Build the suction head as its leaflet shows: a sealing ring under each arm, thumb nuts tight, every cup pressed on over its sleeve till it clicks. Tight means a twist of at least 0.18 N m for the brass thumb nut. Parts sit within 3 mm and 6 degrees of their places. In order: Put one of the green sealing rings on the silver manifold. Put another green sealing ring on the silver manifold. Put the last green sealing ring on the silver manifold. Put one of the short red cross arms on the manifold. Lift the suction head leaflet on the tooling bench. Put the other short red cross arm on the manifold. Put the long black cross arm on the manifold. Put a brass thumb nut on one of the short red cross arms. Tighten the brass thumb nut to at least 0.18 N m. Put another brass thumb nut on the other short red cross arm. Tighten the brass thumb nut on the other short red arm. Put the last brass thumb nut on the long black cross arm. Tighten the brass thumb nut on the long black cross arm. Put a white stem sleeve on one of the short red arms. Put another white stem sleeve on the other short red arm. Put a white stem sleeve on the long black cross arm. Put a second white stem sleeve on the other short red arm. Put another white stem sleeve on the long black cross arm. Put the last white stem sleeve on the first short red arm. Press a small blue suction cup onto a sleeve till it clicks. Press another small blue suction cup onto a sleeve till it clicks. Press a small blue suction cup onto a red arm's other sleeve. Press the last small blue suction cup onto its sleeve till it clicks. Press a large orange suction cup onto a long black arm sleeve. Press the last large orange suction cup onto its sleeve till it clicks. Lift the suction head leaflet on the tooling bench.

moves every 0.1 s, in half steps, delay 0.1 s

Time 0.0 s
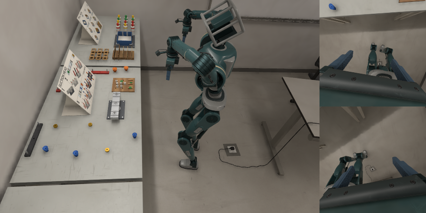C546 R566713653501600500521500598110e637667676 L530698516501600499521500598110e558631448

hold
R500494500 L500494500
R500480500e500482500 L500480500e500482500
R500464500e500464500 L500464500e500464500
R500454500e500456500 L500454500e500454500
R500452500e499458501 L500452500e501456501
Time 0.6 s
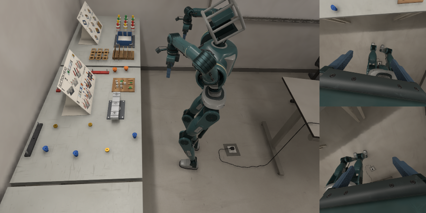C546 R566708653501600500521500598110e637663676 L530692516501600500521500598110e558627448

R500454500e499458501 L500454500e501458501
R500466500e501458499 L500466500e497460500
R500482500e501470499 L500482500e497472500
R500496500
hold
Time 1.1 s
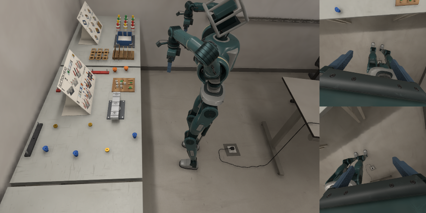C546 R566699653501600500521500598110e637653676 L530683516501600499521500598110e558616448

L500500500
hold
hold
L499500499
L496500493499496501500
L492500486500494503500
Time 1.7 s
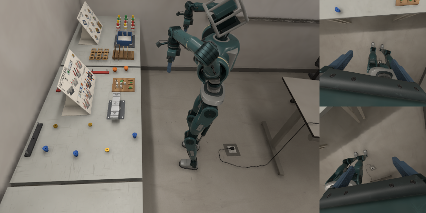C546 R566699653501600500521500598110e637653676 L530683516501600499521500598110e558616448

L487500476499490504500e517502489
L485500465497486506500e524500487
L482500456497482506500e527502482
L480500449497480506500e531506477
L479502442496476507500e535508476
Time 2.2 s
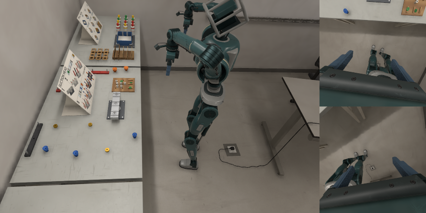C546 R566699653501600500521500598110e637653676 L526684507497600498509503600110e563617444

L480504435497474508500e540514472
L485506431499472507500e543518469
L486510426499470507500e544522468
L489514424500470506500e543526466
L495520424500470506500e543530466
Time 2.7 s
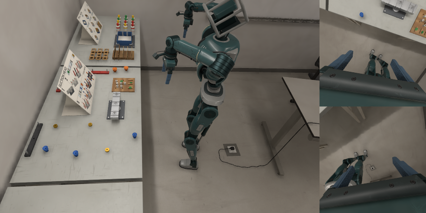C546 R566699653501600500521500598110e637653676 L521685489491599495483504598110e573622436

L500524426500470503500e541534468
L504530431501470501500
L506536438503472500500
L509540443503476500500e530546470
L510544451504478499500e524550473
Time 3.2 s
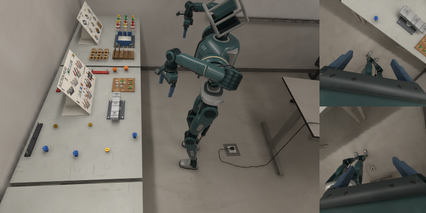C546 R566699653501600500521500598110e637653676 L522693471491599495457500590110e584632427

L511548460504480496500e517552475
L511550469504482496500e514552477
L511550477503486497500e507552482
L511548486501488496500e503548483
L509546492503492494500e497544486
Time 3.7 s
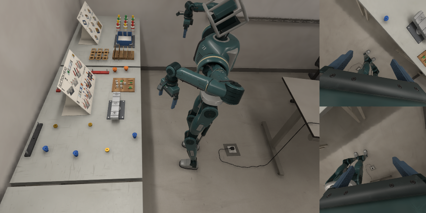C546 R566699653501600500521500598110e637653676 L525706462494600498443498582110e589646420

L507542496503494494500e496542487
L507540499501494496500e494538492
L506536503500496497500e493534493
L504530504500498497500e492530494
L503524506500500497500e492524494
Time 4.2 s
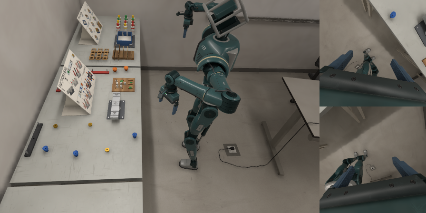C546 R566699653501600500521500598110e637653676 L526717461498600500439499579110e588657417

L504522504500500497500e492522497
L503516506e493514499
L501512504e494508500
L501506501e496506501
L500502500
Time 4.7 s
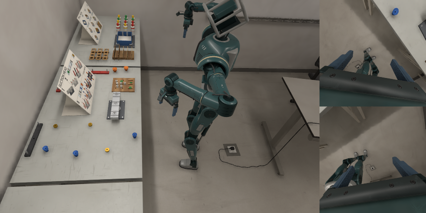C546 R566699653501600500521500598110e637653676 L527722463500600500439500579110e586662416

hold
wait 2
R499504499500502500500
R496510499497508500500e499510504
R493518496496512501500e496522507
R487524493493518501500e489532511
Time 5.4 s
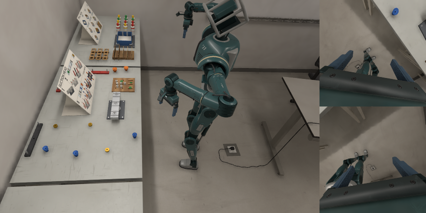C546 R566700653501600499523500597110e637653676 L527722463499600500439500579110e586662416

R484530487490522501500e486532511
R480538483490526501500e480534511
R476542479492528500500e475540514
R472544472490530499500e466548517
R469546466490532499500e460544514
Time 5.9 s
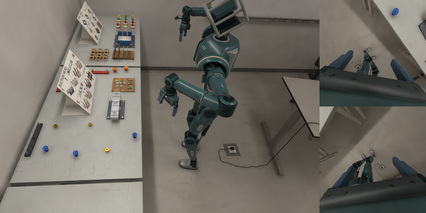C546 R561709649499600491544508589110e632663680 L527722463499600500439500579110e586662416

R468548459492532497500
R468548453494530494500
R468544450497528494500e439532507 Le501500501
R468540450500528494500e438518506 Le499500501
R470534453503526497500e436510501
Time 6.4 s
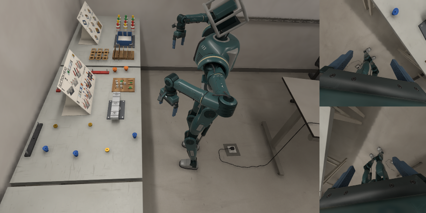C546 R553721639500599486566511575110e618674683 L527722463499600500439500579110e586662416

R476534456504524496500e438504500
R479532459507522496500e438502497
R482526467508520497500e441492494 L500500500
R486522475510518499500e452490494
R489518480511516500500e458488494
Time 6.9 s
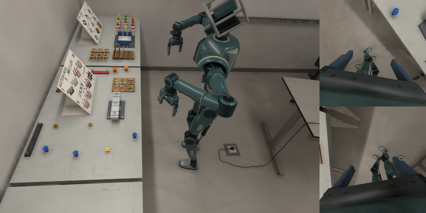C546 R546730626501600491582504557110e601675682 L527722463499600500439500579110e586663416

R493516484508514500500e462486493
R493512490507510501500e472488494
R494508494506508500500e480494497
R497504497503504500500e489496497
Re497498500
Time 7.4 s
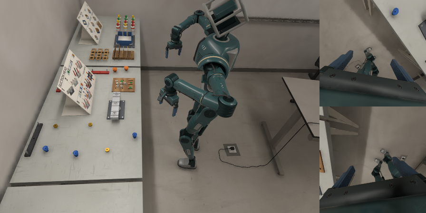C546 R544734623500600500588500547110e592672680 L527722463499600500439500579110e586662416

hold
hold
B502500503
B510501512
B522503526
B534506540
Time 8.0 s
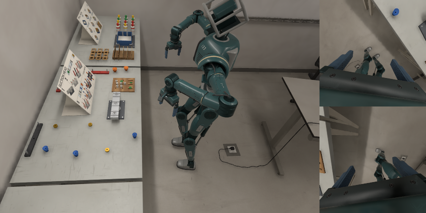C546 R542734622500600500588500548110e589672680 L527722462499600500438500578110e586662416

B544508552
B552509562
B557511569
B560512573
L499502499501500499500 B561512575
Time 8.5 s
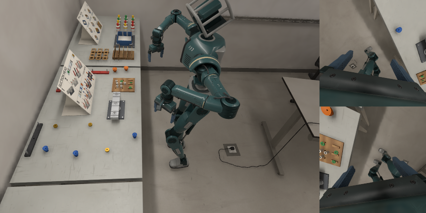C546 R503734606500600500576500565110e538672673 L521722446499600500423500564110e589662413

B560511573
B556511568
B549509559
B540507549
L504498501 B529505537
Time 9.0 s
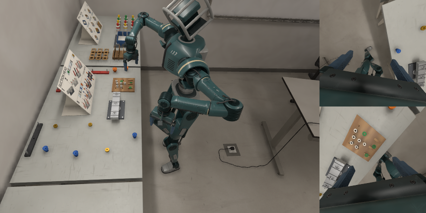C546 R460734575500600500557500582110e477672648 L518722425500600500409500542110e592662410

B518503523
hold
hold
hold
hold
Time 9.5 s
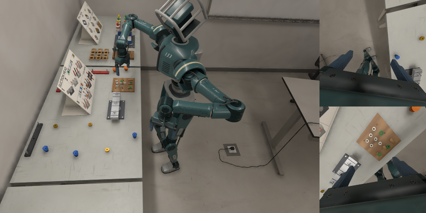C546 R450734564500600500551500586110e461672638 L519722419500600500406500535110e594662410

hold
hold
hold
R501502501500500500460
R503508500500502500460
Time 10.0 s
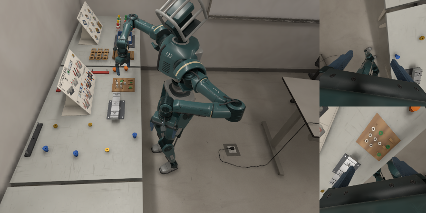C546 R450734564500600500551500586110e461672638 L519722419500600500407500535110e594662410

R506516500500508500460
R511528503500520500460
R516538504500532500460
R516544504500544500460
R517548503500554500460
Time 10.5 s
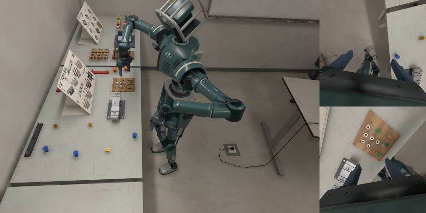C546 R453741565500600500566500575065e461674639 L519722419500600500407500535110e594662410

R520552503500562500500
R521556504500566500500
R518554504499562501500
R517548506499556501500
R516544504500546500500
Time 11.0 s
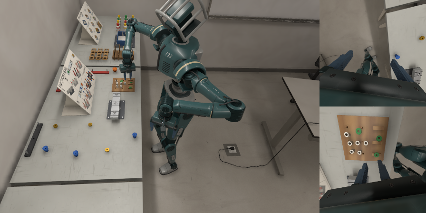C546 R458755566500600500596500529030e462680639 L519722419500600500407500535110e594662410

R513540501500534500500e496510496
R508532500500520500500e496508496
R504522501
R504512501
hold
